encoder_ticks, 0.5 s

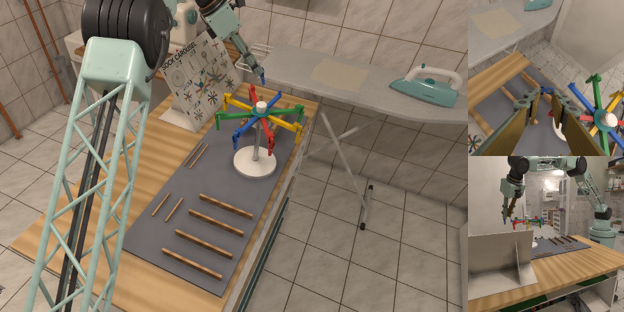R joints -6 50 52 -36 77 78, 1061 -93 1147, 13 -57 -81, -91 -40 14, 26. Torso joints 60. Base. Camera 70 -247 1726, 68 15 -72, 24 -97 3
1983,2613,2641,1635,2918,2932,26,60,0,0,2048

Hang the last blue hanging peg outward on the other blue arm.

2069,2665,2475,1781,3069,3177,0,60,0,0,2048
